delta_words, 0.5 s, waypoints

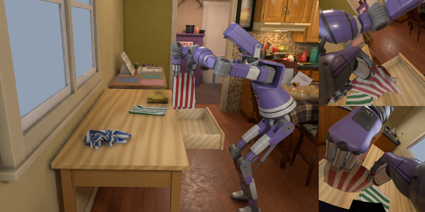R 143 361 1923, 0 100 -5, -2 -5 -100, 2, tips 16 42 122, 21 58 125, 4 59 124, -13 56 122. L 249 361 1925, 0 100 4, 5 4 -100, 1, tips 16 -44 122, 20 -60 124, 4 -59 124, -13 -57 121. Base. Camera 1450, 1 30 95, 100 -2 0

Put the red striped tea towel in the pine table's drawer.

R right 80 down 66 away 101 tipaway 12 close 2t501508497i500493498m500497499r500501500 L right 81 down 65 away 101 tipaway 7 close 1t501492497i500506498m500502499r500500500 B500500500
